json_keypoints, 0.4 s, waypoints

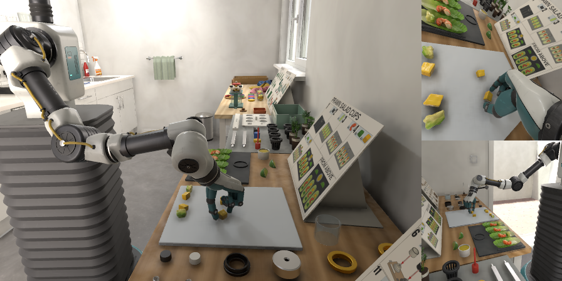R 577 -366 29, 0 0 -100, 78 62 0, 18, tips 15 24 124, 15 70 126, 6 43 74, -10 40 66, -21 39 60. Base. Camera 550 -981 434, 0 95 -32, 100 -1 -2
{"arm": {"points": [577.1, -366.1, 148.7, 561.9, -377.9, 28.8, 591.3, -354.6, 28.6], "thumb": [15.4, 24.2, 124.5], "index": [14.9, 70.4, 125.7], "middle": [6.2, 43.2, 74.1], "ring": [-9.6, 39.9, 66.0], "little": [-21.0, 39.4, 59.7]}, "base": [0.0, 0.0, 0.000]}

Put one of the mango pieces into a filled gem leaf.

{"arm": {"points": [577.2, -366.1, 148.8, 566.7, -374.2, 28.9, 586.8, -358.2, 28.8], "thumb": [15.4, 32.5, 124.5], "index": [16.0, 59.5, 125.8], "middle": [6.1, 43.3, 73.3], "ring": [-9.7, 39.8, 65.8], "little": [-21.7, 39.5, 59.3]}, "base": [-0.1, -0.1, 0.000]}
